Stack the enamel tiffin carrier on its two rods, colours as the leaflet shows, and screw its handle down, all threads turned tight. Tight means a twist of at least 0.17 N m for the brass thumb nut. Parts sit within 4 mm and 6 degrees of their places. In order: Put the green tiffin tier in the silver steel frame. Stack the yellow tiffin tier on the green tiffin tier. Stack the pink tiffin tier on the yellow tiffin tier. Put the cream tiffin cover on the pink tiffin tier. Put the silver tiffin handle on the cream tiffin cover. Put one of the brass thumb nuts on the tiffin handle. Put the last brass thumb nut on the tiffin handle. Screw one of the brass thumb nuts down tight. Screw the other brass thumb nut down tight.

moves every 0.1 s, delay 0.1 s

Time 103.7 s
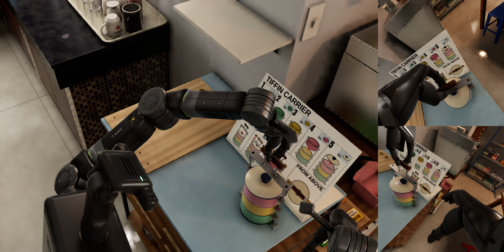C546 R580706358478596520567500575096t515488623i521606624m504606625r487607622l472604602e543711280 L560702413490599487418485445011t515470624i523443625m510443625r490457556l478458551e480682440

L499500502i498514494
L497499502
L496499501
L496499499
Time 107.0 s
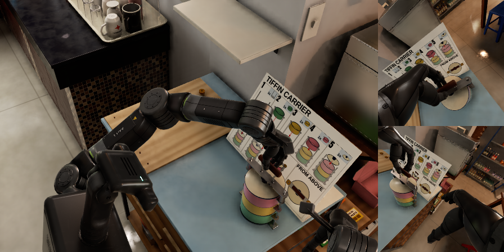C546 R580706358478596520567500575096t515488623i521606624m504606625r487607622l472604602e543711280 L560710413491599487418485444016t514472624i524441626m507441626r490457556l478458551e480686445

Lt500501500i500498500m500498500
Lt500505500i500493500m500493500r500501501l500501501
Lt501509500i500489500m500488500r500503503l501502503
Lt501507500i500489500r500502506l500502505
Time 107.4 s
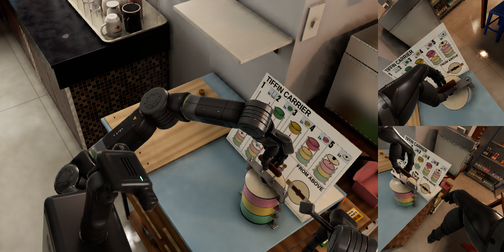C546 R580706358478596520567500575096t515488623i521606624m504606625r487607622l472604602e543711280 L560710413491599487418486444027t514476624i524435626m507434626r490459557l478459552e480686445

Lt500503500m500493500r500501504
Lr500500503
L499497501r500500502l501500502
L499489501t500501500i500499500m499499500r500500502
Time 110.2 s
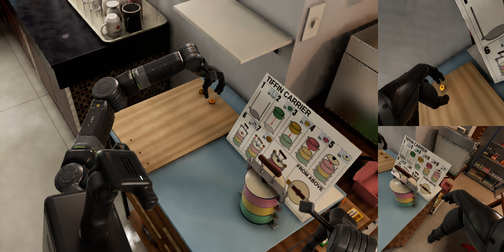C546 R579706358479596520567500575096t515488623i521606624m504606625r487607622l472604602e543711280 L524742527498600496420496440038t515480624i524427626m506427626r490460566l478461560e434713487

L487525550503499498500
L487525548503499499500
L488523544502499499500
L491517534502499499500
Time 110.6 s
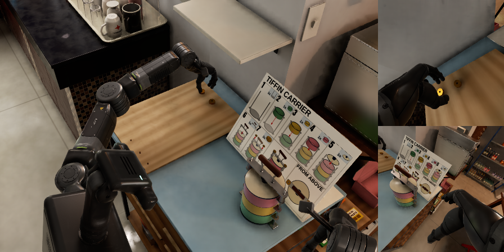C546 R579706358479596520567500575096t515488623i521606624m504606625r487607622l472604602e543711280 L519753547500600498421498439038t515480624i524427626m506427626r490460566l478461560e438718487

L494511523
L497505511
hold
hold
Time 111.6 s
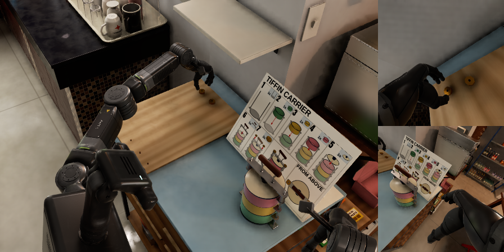C546 R579706358478596520567500575096t515488623i521606624m504606625r487607622l472604602e543711280 L518756554500600500421500438038t515480624i524427626m506427626r490460566l478461560e443719486

hold
L499504498
L498511498
L497515499
L497514499e497503501
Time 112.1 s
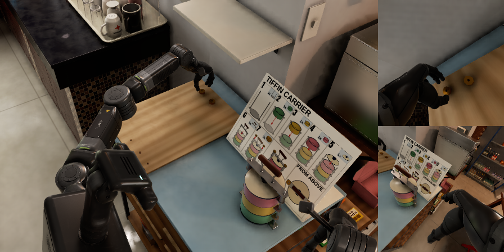C546 R579706358478596520567500575096t515488623i521606624m504606625r487607622l472604602e543711280 L517759553500600500421500438038t515480624i524427626m506427626r490460566l478461560e441721486

L499511498e498502500
L499508498
hold
L499501499
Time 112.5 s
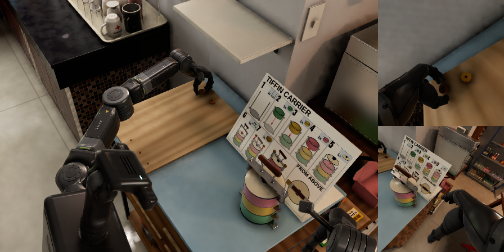C546 R579706358478596520567500575096t515488623i521606624m504606625r487607622l472604602e543711280 L517764553500600500421500438038t515480624i524427626m506427626r490460566l478461560e440722487

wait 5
Lm501500499
hold
hold
Lt500495500i500506500m500504500
L499499499
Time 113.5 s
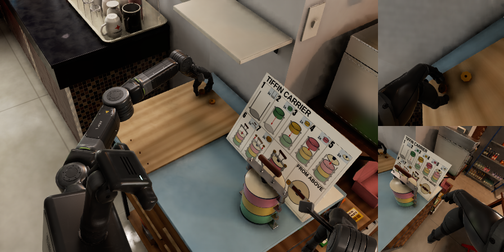C546 R579706358478596520567500575096t515488623i521606624m504606625r487607622l472604602e543711280 L517764553500600500421500438038t515480624i524427626m507427625r490460566l478461560e440722487

Lt500495500i500507500
Lt500496500i499507499m500504500
Lt500496500i499507499m500504500
Lt500496500i500506500m500504501
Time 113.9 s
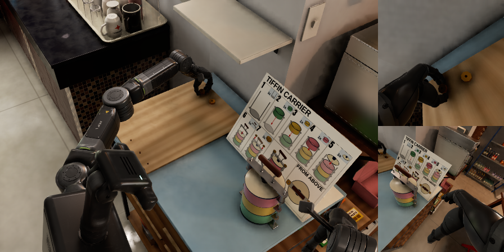C546 R579706358478596520567500575096t515488623i521606624m504606625r487607622l472604602e543711280 L517764554500600500421500438026t515474624i524435625m507432625r490460566l478461560e440722487

Lt500495500i500504500m500504500
Lt500495500i500499500m500505500
Lt500498500i500501500m500501500
Lt501492498i499504499m499503499r500500499l500500499
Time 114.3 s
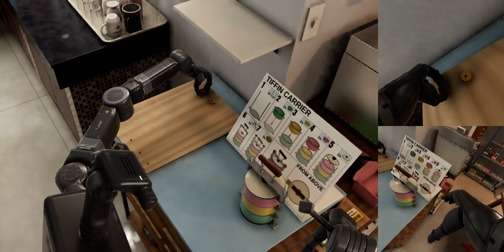C546 R579706358478596520567500575096t515488623i521606624m504606625r487607622l472604602e543711280 L517764553500600500421500438021t515473625i524438625m507436626r490460566l478461560e440722487

Lt501486496i499508498m499506497r500500497l501500497
Lt502481494i499509497m499508496
L499496498t501483494r500500497
L499490497t501483495i498509498m500509497r500500497l501500497
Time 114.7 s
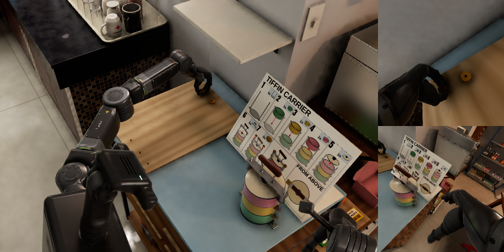C546 R579706358478596520567500575096t515488623i521606624m504606625r487607622l472604602e543711280 L517764553500600499421500438017t515470624i524440625m506436625r490460563l479461557e440722487

L502481490i498509497
L506473478r500500497
L509468466501502500500r500500497l500500498
L511466458500503500500
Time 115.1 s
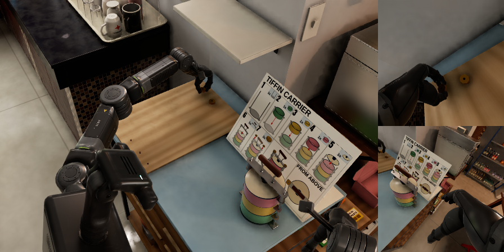C546 R579706358478596519567500575096t515488623i521606624m504606625r487607622l472604602e543711280 L519757548500600500421500438017t515470624i524441625m506436625r490460560l479461555e436719487

L513467453500504500500r500499497l500500498
L514468451500504500500
L515469450500504500500e500487498
L515469450499505500500r499499499l500499499e505485497
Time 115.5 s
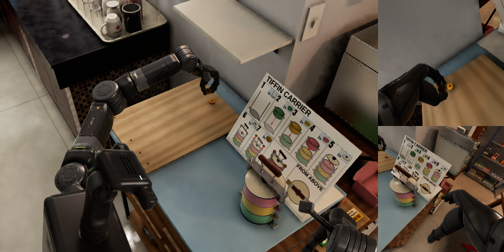C546 R579706358478596520567500575096t515488623i521606624m504606625r487607622l472604602e543711280 L524745530500600501418501443017t515470624i524441625m506436625r490459557l479461552e433715488

L515469448499506500500e506485496
L514471448499506500500
L514472449500506500500t500483495r500498499l500499499
L515472450500507500500
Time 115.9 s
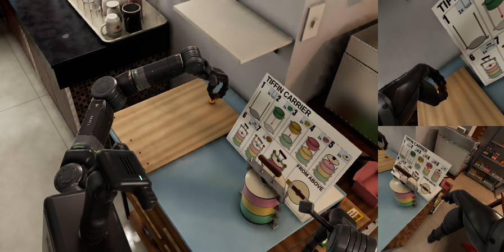C546 R579706358478596519567500575096t515488623i521606624m504606625r487607622l472604602e543711280 L530733509501600500414501449017t515470624i524441625m506436625r490459557l478460552e435709486

L515472449500508500500
L515472448499508500500
L515474448499508500500e520484491
L515474448500508500500e520483488
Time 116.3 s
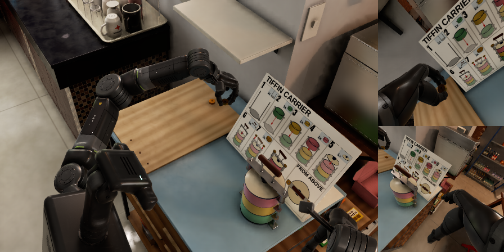C546 R579706358478596520567500575096t515488623i521606624m504606625r487607622l472604602e543711280 L537722489501600500409500458017t514470624i524441625m506436625r490457556l478459551e442704483

L515475449500508500500e522481486
L515477448500509501500
L516476447500510500500
L516477448500510500500
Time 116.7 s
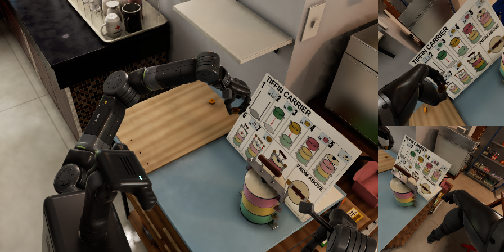C546 R580706358478596520567500575096t515488623i521606624m504606625r487607622l472604602e543711280 L543713468500600500405500470017t514470624i524441625m506436625r490457556l478459551e451697477

L515479448499509500500
L516479446499510500500e526485477
L516480447500510499500e526484475
L516481446500510499500e526486473
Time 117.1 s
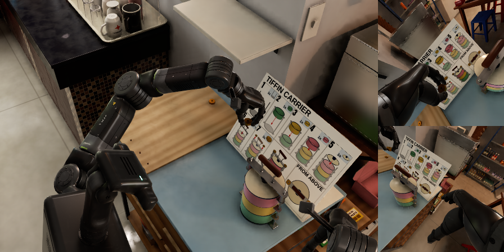C546 R579706358478596520567500575096t515488623i521606624m504606625r487607622l472604602e543711280 L549706449500600500402500481017t514470624i524441625m506436625r490457556l478459551e459693471

L517484447500509500500e527488470
L517485446500510500500e526489468
L517488446500510499500
L517491446500510499500
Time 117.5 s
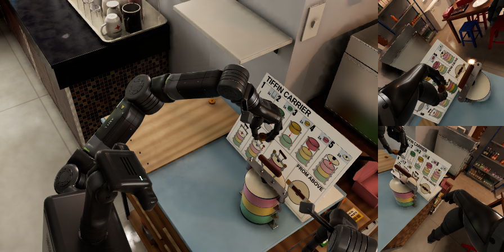C546 R580706358478596520567500575096t515488623i521606624m504606625r487607622l472604602e543711280 L557699425500600500400500497017t514470624i524441625m506436625r490457556l478459551e472686455

L519497447500509500500
L519505448500509500500
L518517455499509499500e521506474
L515530467499508499500
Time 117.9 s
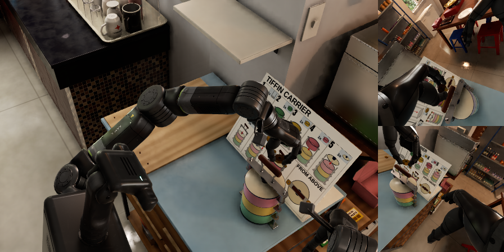C546 R580706358478596520567500575096t515488623i521606624m504606625r487607622l472604602e543711280 L565699403500600500400500510017t514470624i524441625m506436625r490457556l478459551e482686442

L510535482499507499500
L505530494500505500500
L501518500
L499507501500501499500
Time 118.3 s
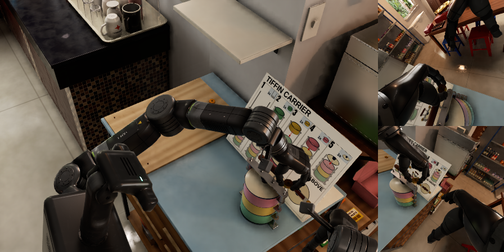C546 R580706358478596520567500575096t515488623i521606624m504606625r487607622l472604602e543711280 L570712396500600500402500519017t514470624i524441625m506436625r490457556l478459551e485692443

hold
hold
hold
hold
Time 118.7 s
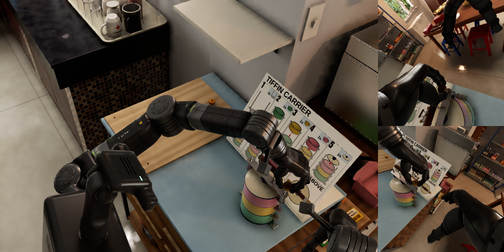C546 R580706358478596520567500575096t515488623i521606624m504606625r487607622l472604602e543711280 L570713396501600500402501519017t514470624i524441625m506436625r490457556l478459551e485692443

hold
L498498501t502483495l500499500
L497498502
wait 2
L499499501
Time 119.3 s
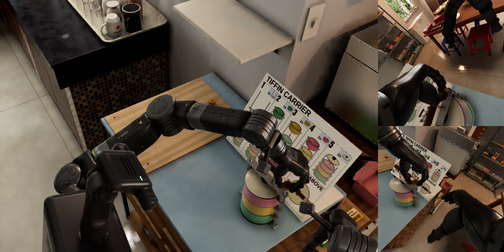C546 R580706358478596520567500575096t515488623i521606624m504606625r487607622l472604602e543711280 L570713397501600500402501519017t515470624i524441625m506436625r490457556l478458551e485692444

Lt501485496i499506498m500508497
Lt501488497i499505499m500507497
L498503501
L498508501
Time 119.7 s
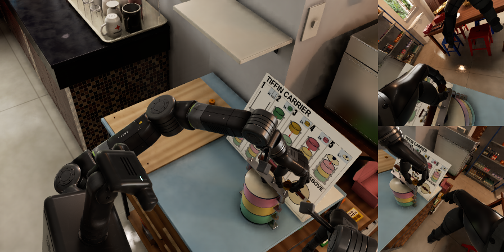C546 R580706358478596520567500575096t515488623i521606624m504606625r487607622l472604602e543711280 L570713397501600500402501519018t515471624i524441626m506436625r490457556l478458551e485693444

L498510501
L498508501
L498506501
L499506501
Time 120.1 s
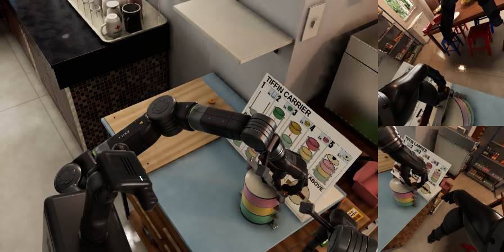C546 R580706358478596520567500575096t515488623i521606624m504606625r487607622l472604602e543711280 L569717397501600500402501519018t515471624i524441626m506436625r490457556l478458551e485695446

L499506500
L498506500
L498504501
hold
